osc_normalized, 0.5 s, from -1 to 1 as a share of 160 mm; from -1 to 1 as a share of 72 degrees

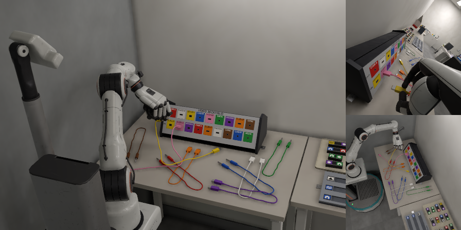R 668 110 134, -2 -5 -100, -1 -100 5, 2, tips 24 50 155, 26 81 157, 9 64 89, -14 61 79, -31 59 72. Base. Camera -919 -698 1178, 79 36 -50, 38 -92 -7

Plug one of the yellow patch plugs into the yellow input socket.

[0.057, -0.105, -0.173, 0.023, 0.046, -0.013, 1.00, 0.000, 0.000, 0.000, 0.000, 0.000, 0.000, 0.000, 0.000, 0.000, 0.000, 0.000, 0.000, 0.000, 0.000, 0.000, 0.000, 0.000, 0.000]
